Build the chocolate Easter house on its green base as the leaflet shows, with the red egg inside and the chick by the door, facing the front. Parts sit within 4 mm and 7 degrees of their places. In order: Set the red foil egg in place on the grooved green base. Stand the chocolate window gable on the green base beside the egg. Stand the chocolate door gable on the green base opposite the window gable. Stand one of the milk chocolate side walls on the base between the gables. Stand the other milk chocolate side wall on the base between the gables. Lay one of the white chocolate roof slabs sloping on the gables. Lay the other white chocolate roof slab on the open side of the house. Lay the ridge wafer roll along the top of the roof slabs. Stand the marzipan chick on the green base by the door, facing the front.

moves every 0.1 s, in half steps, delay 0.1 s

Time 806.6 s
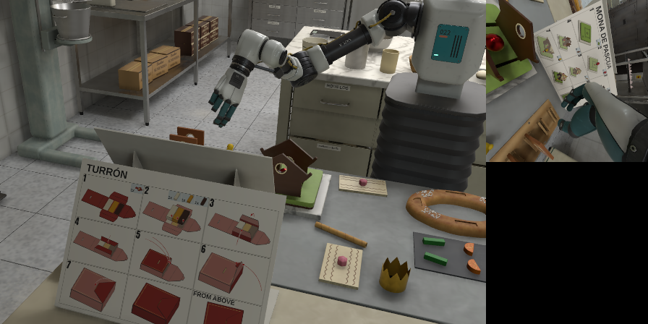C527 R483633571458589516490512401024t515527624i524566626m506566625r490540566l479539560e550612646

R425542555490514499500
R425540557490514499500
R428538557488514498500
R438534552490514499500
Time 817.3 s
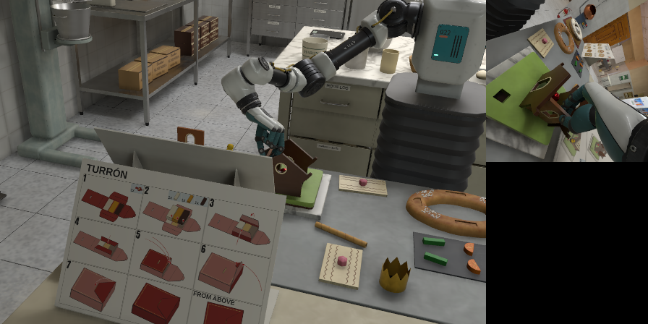C527 R522652551495593464596494471003t515536624i524553626m507555625r490543556l478542551e555617628

R503506500
R503504500
R503502503
hold
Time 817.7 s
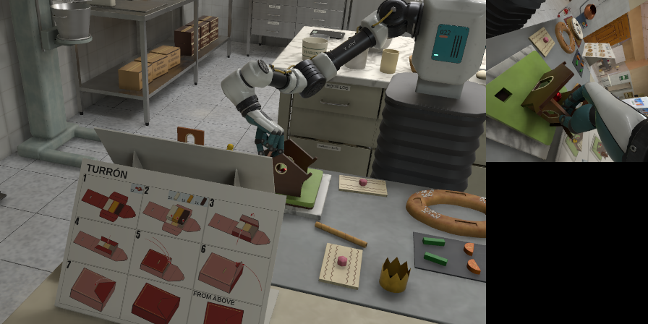C527 R522653551495593464596494471003t515536624i524553626m507555625r490543556l478542551e555617628

hold
hold
R502496501
hold
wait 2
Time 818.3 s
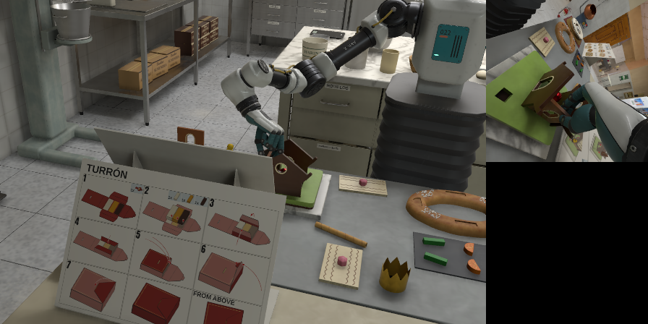C527 R522653551495593464596494471003t515536624i524553626m507555625r490543556l478542551e555617628

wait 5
Rt502508498i499495498m500497499
Rt501500500i500499500m500499500
Rt500498500i500502500m500502500
Rt500496500i500505500m500504500
Rt500492500i500512500m500510500r500499502l500499501
Ri500512500r500498505l501498505
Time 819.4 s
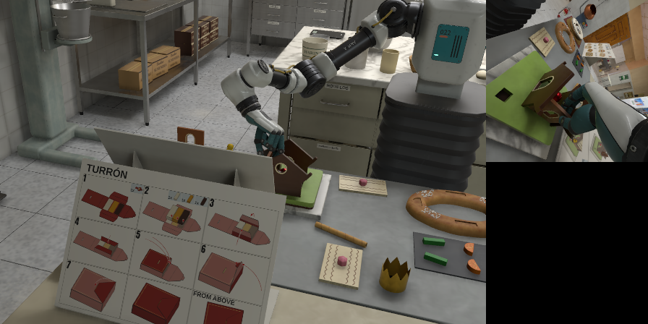C527 R522653551495593464596494471013t515531625i524559626m507559625r490543556l478541551e555617628

Rt500498500i499506499m500505500r500499504l500499504
Rr500498506l501498504
R503490503r500499505l500499504
R505480504l501499504
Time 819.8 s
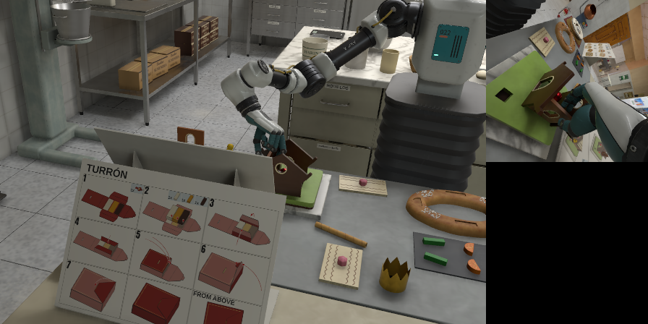C527 R522653551495593464596494471021t515529625i523565625m507564626r490541563l479539556e555617628

R504464508l500501503
R501448514500502500500r500500502l500500502
R490448521499510502500l500500501
R475468526497522503500
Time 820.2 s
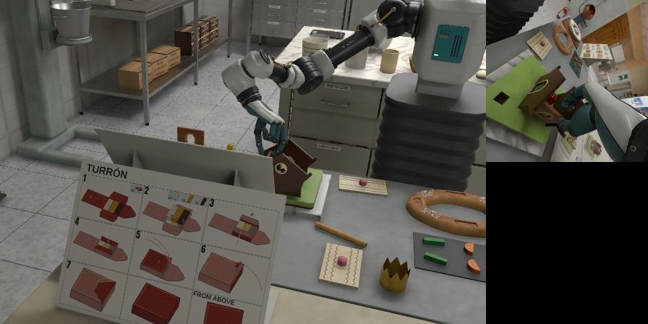C527 R521644554493593464595494468020t515529625i523565625m507564626r490541566l478539560e552614633

R464486527497530503500
R458494528496534502500
R461496527496532502500
R467496524497526503500
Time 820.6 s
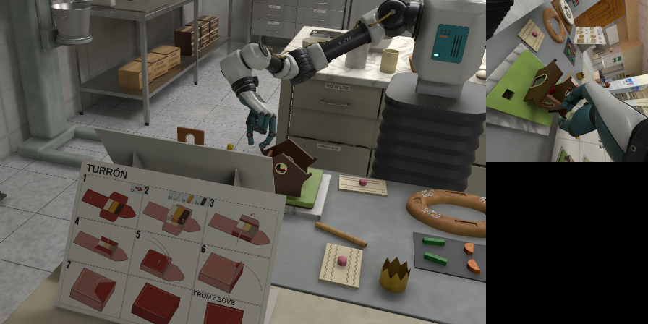C527 R512643560484592465585495447020t515529625i523565625m507564626r490541566l478539560e549610646

R476496516497518503500
R487498510499514502500
R493498505
hold
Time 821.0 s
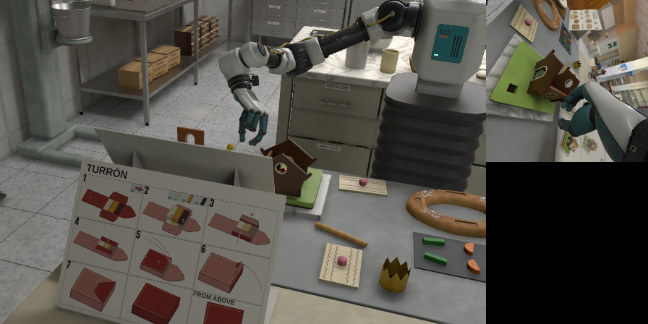C527 R508643562479592466579495439020t515529625i523565625m507564626r490541566l478539560e547608651

hold
hold
B499501495
B497505484
B495508472
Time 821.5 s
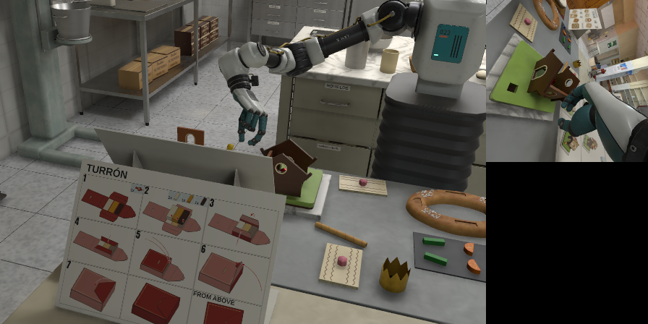C527 R507643564479592466578495438020t515529625i523565625m507564626r490541566l478539560e549608653

R507492504 B495508471
B497505482
hold
hold
